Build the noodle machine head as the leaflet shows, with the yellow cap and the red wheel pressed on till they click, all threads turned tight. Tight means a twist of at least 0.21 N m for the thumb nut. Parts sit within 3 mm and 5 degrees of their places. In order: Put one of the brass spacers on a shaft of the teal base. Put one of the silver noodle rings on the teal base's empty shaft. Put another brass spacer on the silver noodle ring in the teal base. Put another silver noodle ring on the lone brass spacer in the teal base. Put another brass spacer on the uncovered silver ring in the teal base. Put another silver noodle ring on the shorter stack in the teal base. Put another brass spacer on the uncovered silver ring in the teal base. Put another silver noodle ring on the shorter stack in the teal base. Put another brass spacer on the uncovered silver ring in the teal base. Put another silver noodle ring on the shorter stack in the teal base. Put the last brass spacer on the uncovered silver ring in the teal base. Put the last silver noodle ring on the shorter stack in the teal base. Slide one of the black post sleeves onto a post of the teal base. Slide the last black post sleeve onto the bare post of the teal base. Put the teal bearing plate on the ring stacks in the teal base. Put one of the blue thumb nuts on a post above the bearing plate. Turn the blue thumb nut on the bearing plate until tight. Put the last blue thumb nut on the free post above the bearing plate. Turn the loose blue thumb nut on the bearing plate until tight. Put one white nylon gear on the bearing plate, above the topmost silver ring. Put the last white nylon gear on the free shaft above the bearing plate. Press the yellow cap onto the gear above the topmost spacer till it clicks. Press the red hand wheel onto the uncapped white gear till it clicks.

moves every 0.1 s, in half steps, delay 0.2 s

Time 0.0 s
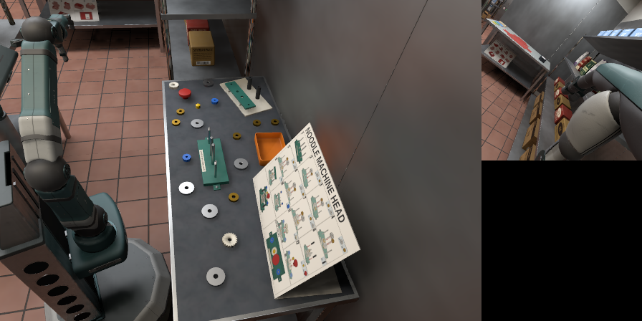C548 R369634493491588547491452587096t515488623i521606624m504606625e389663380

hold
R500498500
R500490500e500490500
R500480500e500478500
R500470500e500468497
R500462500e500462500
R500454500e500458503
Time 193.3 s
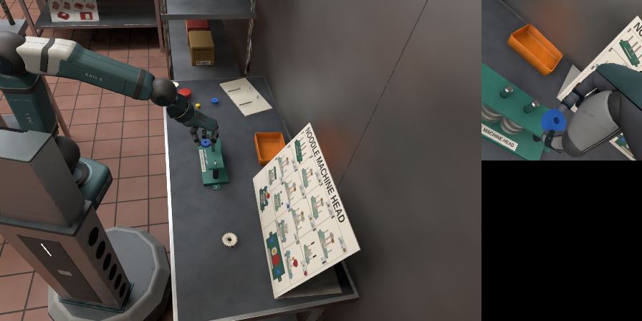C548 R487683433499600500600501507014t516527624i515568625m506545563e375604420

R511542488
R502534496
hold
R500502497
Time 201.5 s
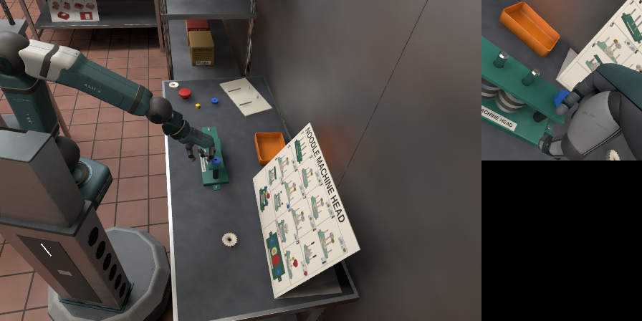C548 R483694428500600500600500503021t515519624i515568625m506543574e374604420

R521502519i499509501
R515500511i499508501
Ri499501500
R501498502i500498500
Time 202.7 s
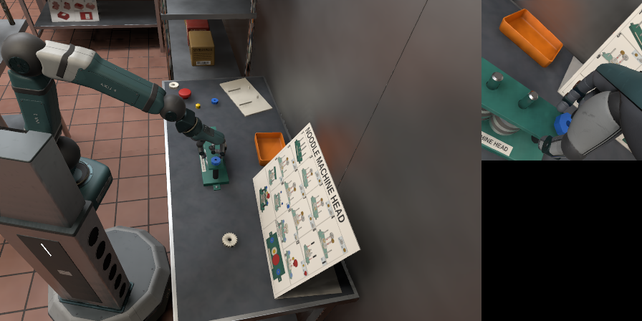C548 R491694431500600500600500506025t515519624i515574626m506543574e382605421

R489500478499504498500
R490500477500506500500
R489500478500506500500i499496499
R487500482500504500500i499495499
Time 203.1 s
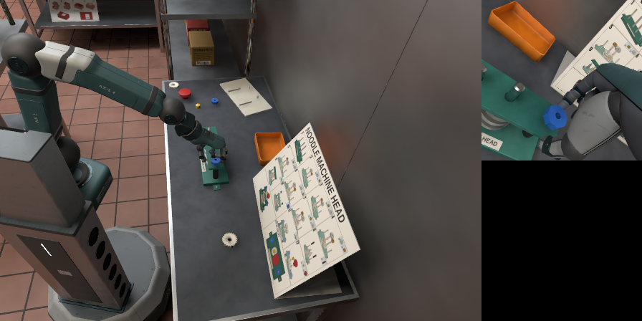C548 R491694426500600500600500502026t515519624i516578626m506543574e382605420

R483500486i500494499
R479500491
R477500498i501495500
R480500504
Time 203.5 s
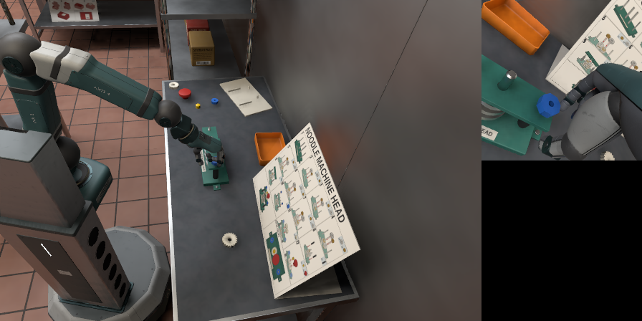C548 R489694422500600500600500499026t515519624i514576625m506543574e379604420

R482500510500498500500
R485500516500496500500i501496500
R489500520500496500500
R494500524500494500500
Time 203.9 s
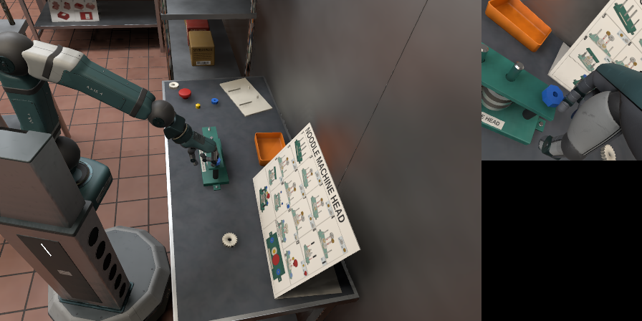C548 R484694423501600500600500499024t515519624i515574625m506543574e375604420

R500500524498494501500i501501500
R505500524500494503500i500503500
R511502525500494500500i500505500
R514502525500494500500i500506501
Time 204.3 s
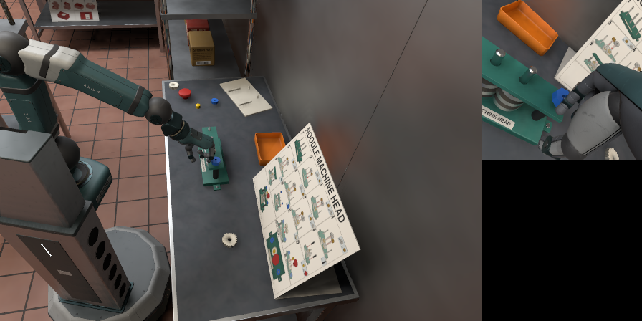C548 R482694427500600500600500503022t515519624i515569625m506543574e373604420

R520502523i500508501
R526502517500496500500i499508501
R531500508500498500500i499509501
R533500498500502500500
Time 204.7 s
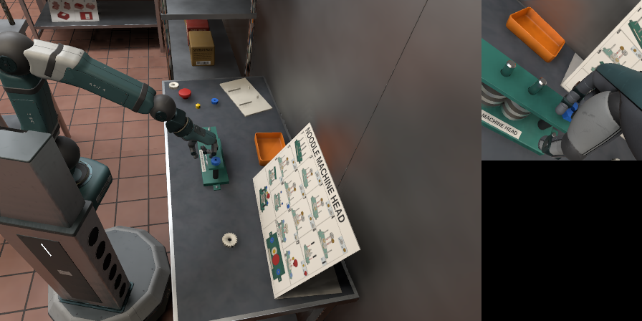C548 R485694431500600500600500506022t515519624i516569625m506543574e377604420

R528500486500504500500i500499500
R519500476500506500500i500497500
R502498475502506499500
R492498478500506497500
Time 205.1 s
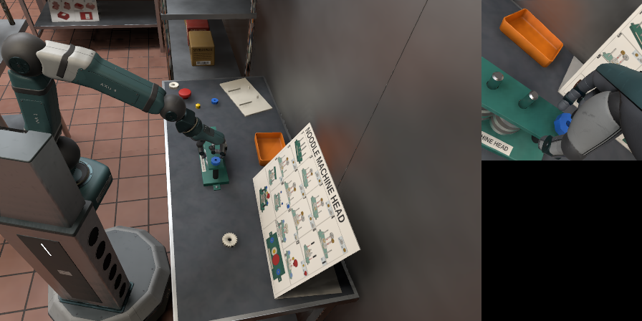C548 R491694431499600500600501506026t515519624i515577626m506543574e383605421

R490500479500504500500
R492500478500504500500i500497499
R489500478500504500500i500495499
R484500482500504500500
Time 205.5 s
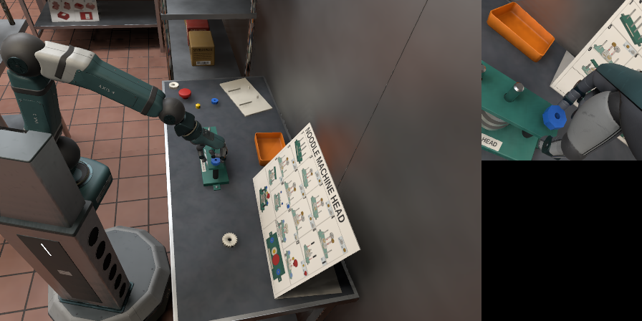C548 R491694426500600500600500501026t515519624i515578626m506543574e382605420

R483500486i500494499
R479500491500502500500
R477500498i501494500
R480500504i501494500
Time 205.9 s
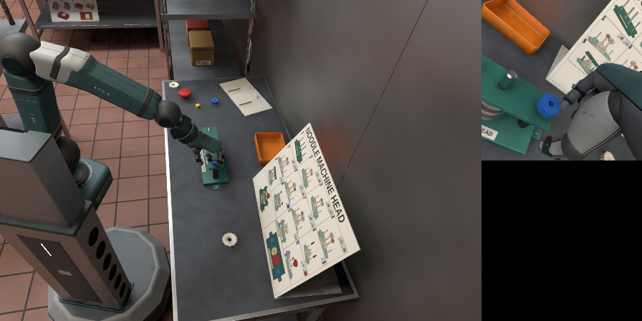C548 R489694422500600500600500499026t515519624i515577625m506543574e379604420

R482500510498496501500i501495500
R485500516i501498500
R489500520500496500500
R494500524500494500500i501500500
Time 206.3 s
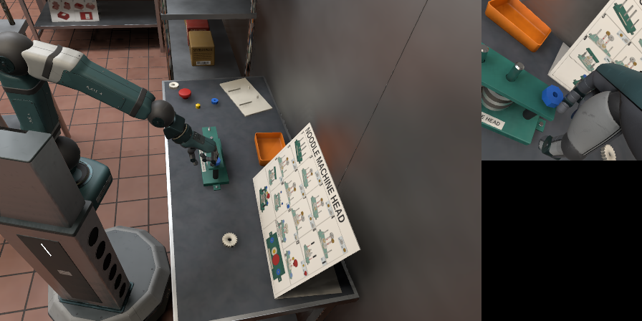C548 R484694423500600500600500499024t515519624i515572625m506543574e375604420

R500500524498494501500i500502500
R505502524501494502500i500504501
R511502525500494500500i500505501
R515502524500494500500i500507501
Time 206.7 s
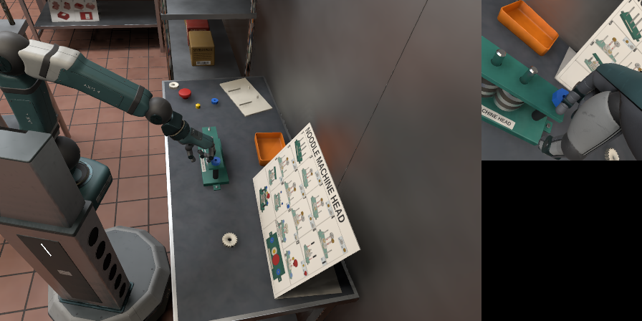C548 R482694427500600500600500503022t515519624i516569625m506543574e374604420

R520502520
R523500517500496500500i499509501
R516500513i499509501
Ri499505500
